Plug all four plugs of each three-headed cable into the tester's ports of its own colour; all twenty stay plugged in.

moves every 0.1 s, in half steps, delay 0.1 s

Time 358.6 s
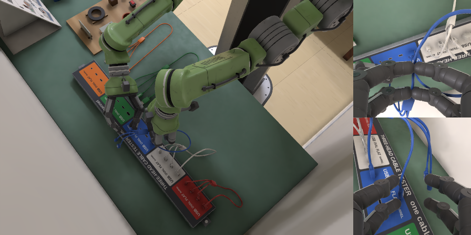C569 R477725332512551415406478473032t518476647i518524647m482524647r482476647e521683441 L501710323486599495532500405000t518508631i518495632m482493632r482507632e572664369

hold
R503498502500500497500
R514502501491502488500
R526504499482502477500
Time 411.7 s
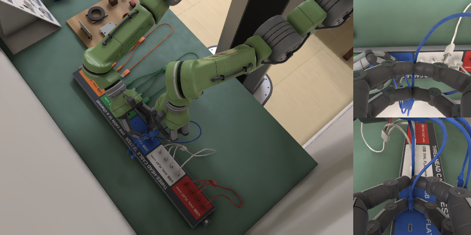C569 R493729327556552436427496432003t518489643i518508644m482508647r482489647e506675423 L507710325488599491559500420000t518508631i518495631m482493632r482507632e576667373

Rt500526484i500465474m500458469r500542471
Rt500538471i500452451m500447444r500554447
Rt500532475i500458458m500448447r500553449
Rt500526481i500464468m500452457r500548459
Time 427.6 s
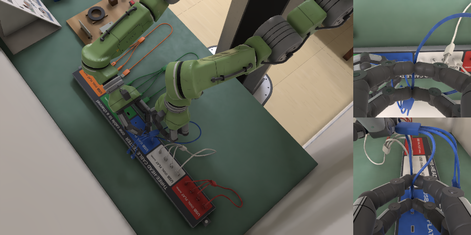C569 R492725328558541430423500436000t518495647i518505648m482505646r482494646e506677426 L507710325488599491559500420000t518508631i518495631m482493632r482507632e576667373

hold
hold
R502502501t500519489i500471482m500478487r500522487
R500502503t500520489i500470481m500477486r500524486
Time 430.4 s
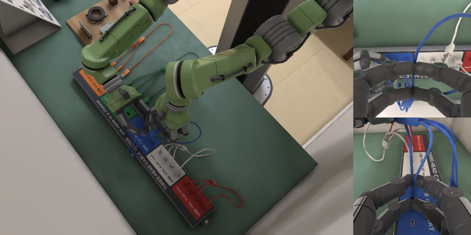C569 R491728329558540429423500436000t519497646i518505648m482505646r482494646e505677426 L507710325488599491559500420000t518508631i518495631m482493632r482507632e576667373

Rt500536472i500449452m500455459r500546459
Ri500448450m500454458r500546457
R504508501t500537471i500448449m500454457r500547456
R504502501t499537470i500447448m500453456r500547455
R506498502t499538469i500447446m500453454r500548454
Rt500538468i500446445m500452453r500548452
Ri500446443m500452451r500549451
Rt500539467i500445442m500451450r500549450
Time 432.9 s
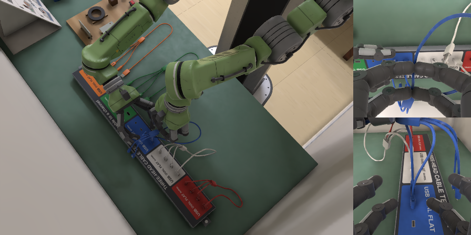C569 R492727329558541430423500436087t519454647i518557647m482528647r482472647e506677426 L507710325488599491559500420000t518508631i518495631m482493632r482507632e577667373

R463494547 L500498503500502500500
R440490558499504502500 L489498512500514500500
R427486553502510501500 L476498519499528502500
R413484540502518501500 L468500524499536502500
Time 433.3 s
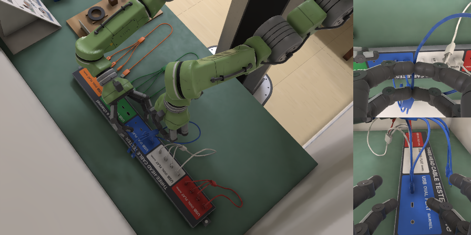C569 R482726338557541428422500438087t519454647i518557647m482528647r482472647e503677431 L506710326488599492554500416000t518508631i518495631m482493632r482507632e575667373

R408486527502524501500 L468500524500538500500
R406486520502528501500 L467504521500538500500
R411484517502526501500 L470508520502536501500
R445490511502518501500 L481504513500522503500
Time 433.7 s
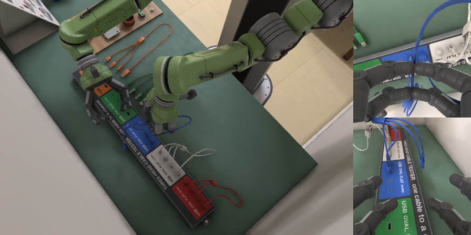C569 R463723343544542420412500452087t519454647i518557647m482528647r482472647e497675434 L498711331486599496530500405000t518508631i518495631m482493632r482507632e571665373

R481494506 Lt500492495i500512492m500512492r500488492
R502498501 Lm500513492
hold
L504498501500500500500t500491494i500513491m500514491r500487491
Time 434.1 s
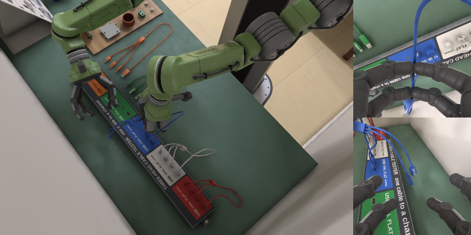C569 R457723344539542418410500457087t519454647i518557647m482528647r482472647e496675434 L496711332485599497524500403000t518508631i518495631m482493632r482507632e571665373

hold
Lr500486490
Li500514491m500515490
Lt500490494i500514490r500485490
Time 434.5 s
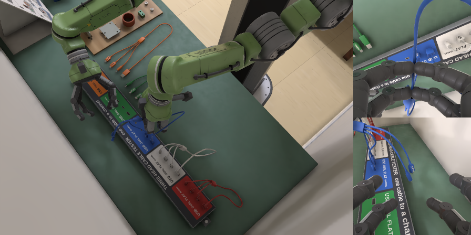C569 R457723344539542418410500457087t519454647i518557647m482528647r482472647e496675434 L496711332486599497524500403000t518508631i518495631m482493632r482507632e571665373

Li500515490
Lt500490493m500516489r500485489
Li500515489r500484489
Lt500489493i500516489
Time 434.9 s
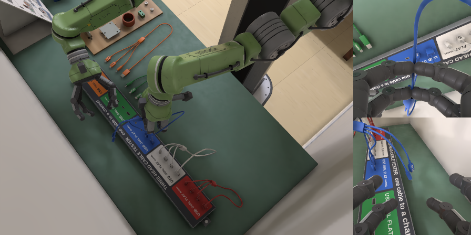C569 R457723344539542418410500457087t519454647i518557647m482528647r482472647e496675434 L496711332486599497524500403000t518508631i518495631m482493632r482507632e571665373

Lm500517488r500484488
R507498498499502502500t500503500i500498500m500496500r500503500 Li500517488r500483488
R524496481498514506500t500508500i500492500m500495500r500506500 Lt500488492m500518487
R546496462499526512500t500512500i500488500 Lr500482487
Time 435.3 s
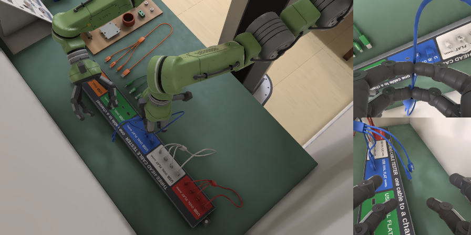C569 R458723343538542418409499458085t519455647i518556647m482526647r482473647e500676435 L496711332486599497524500403000t518508631i518495631m482493632r482507632e571665373

R558494451497532515500t500512500i500488500 Li500518487
R556494447495534516500t500512500i500488500 Lm500519487
R543504442495532514500t500512500i500488500 Lm500519486r500481486
R527514436495526511500t500506500i500488500 Lt500487491i500519486m500520486
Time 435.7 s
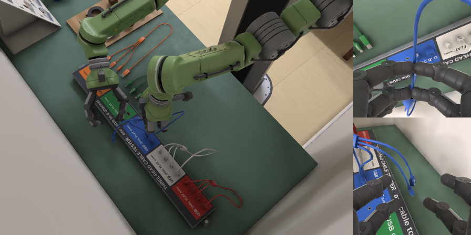C569 R468722333514544411403489479056t519470647i518542647m482523647r482477647e517683439 L497711332485599497524500403000t518508631i518495631m482493632r482506632e571665373

R514520441497516508500t500505500i500488500
R504520454499510504500i500488500 Lm500520485r500480485
R502512474i500499499m500498499r500502499 Li500520485
Rt500510497i500489497m500486496r500514496 Lm500521485
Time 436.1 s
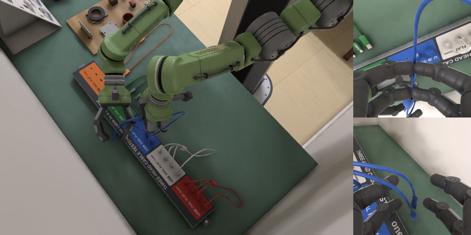C569 R470726321503542410402485490036t519477647i518528647m482523647r482478647e517683436 L496711332486599497524500403000t518508631i518495631m482493632r482506632e571665373

Rt500501500i500494500m500500499r500499500 Lt500486490i500521484m500521484r500479484
Rm500503501r500497501
Rm500507502 L502498501m500522484
hold
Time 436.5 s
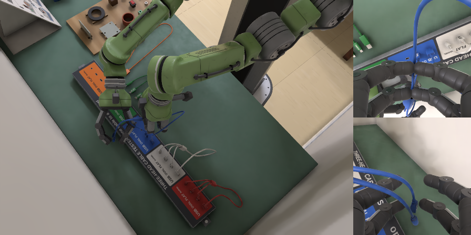C569 R470726321502542409402484490028t519479647i518523646m482521646r482479646e518683436 L497711332485599497524500403000t518508631i518495631m482493632r482506632e571665373

Rt500499500
hold
hold
R498498503502488501500t500503500i500497500m500497500r500503500
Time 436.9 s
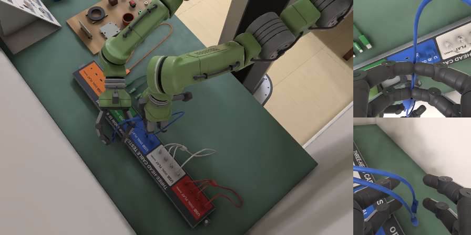C569 R470726321502542409402485490029t519478647i518522647m482522647r482478647e517683435 L496711332486599497524500403000t518508631i518495631m482493632r482506632e571665373

R495498504504480501500t500505500i500495500m500495500r500505500
R493496502503484500500t500505500i500495500m500495500r500505500
Rt500505500i500495500m500495500r500505500
R502496501500498500500t500505500i500495500m500495500r500505500
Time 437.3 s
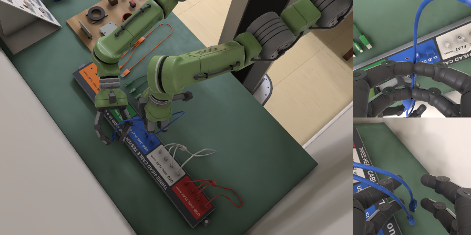C569 R469727321511544411403485481020t519482647i518518647m482518647r482482647e513682433 L496711332486599497524500403000t518508631i518495631m482493632r482506632e571665373

Rt500505500i500495500m500495500r500505500
Rt500505500i500495500m500495500r500506500
Rt500505500i500495500m500495500r500506500
Rt500505500i500495500m500495500r500506500
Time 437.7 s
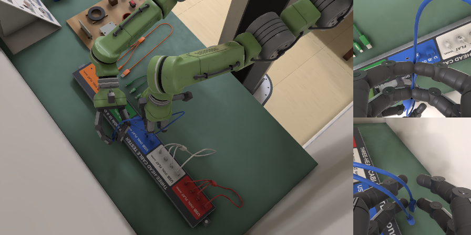C569 R469726322511544411403485480008t519488647i518512647m482513647r482488647e513682433 L496711332485599497524500403000t518508631i518495631m482493632r482506632e571665373

Rt500505500i500495500m500499500r500503500
Rt500505500i500495500r500501499
Rt500501499i500498499m500495498r500504498
Rt500512493i500481490m500477489r500522489
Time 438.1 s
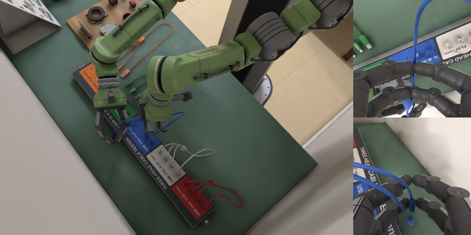C569 R469726321511544411403485480000t519494647i518508647m482512647r482490647e513682433 L496711332486599497524500403000t518508631i518495631m482493632r482506632e571665373

Rt500527481i500462471m500458471r500541471
Rt500528480i500461469m500457468r500543468
Rt500521487i500470479m500464477r500535477
Rt500513492i500478487m500472485r500526485
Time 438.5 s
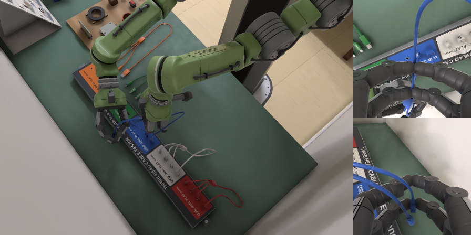C569 R469726321511544411403485480000t519496645i518505645m482510646r482493646e513682433 L496711332486599497524500403000t518508631i518495631m482493632r482506632e571665373

R515494506500492497500t500506496i500488493m500481491r500517492 L512492501500506500500
R532486514502478494500t500499499i500498498m500491496r500508497 L524484501500516500500
R542484521502470491500t500498500i500502500m500494498r500505499 L535484503500522500500
R542488521502466491500t500498500 L539488504499522502500
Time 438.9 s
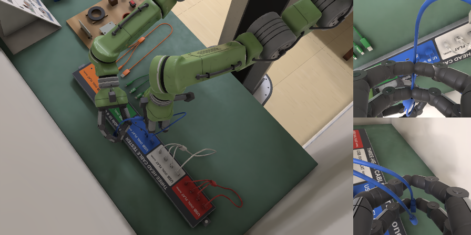C569 R473725323521544413405488471000t519493645i518506645m482511647r482492647e512681433 L499709332485599498517500401000t518508631i518495631m482493632r482506632e573665373

R539496524502466491500r500506498 L540498507500522500500
R535496520502466491500t500509495i500487493m500479490r500520490 L538506508500522500500
R533502522503466490500t500526483i500465473m500458469r500541469 L534510508500520500500
R533504522503466490500t500537469i500453451m500446445r500553445 L528510509500518500500
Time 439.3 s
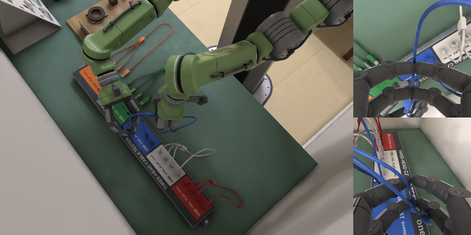C569 R481724328543543421414494450000t519494644i518505644m482510647r482492647e507678430 L507710334485599500501500400000t518508631i518495631m482493632r482506632e580667375

R533506522502468491500t500531476i500459462m500450455r500548455 L526510509501514498500
R531508518502472494500t500524482i500466472m500456466r500543466 L523510509501512498500
R523506512501482496500t500518488i500472481m500462475r500536475 L517508507500508500500
R512502507t500512492i500480487m500469482r500529482
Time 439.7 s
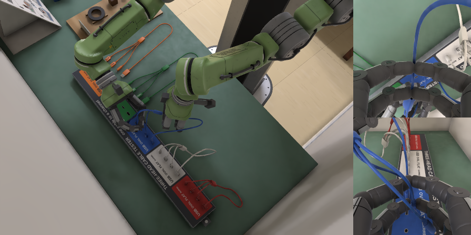C569 R488726332561541432426499433000t519496642i518505643m482510646r482493646e502675425 L511712335485599502491500400000t518508631i518495631m482493632r482506632e583669377

Rt500507497i500487494m500478489r500521490
Rt499524484i500467474m500457468r500541469
Rt499536469i500454451m500446443r500552444
Rt500537469
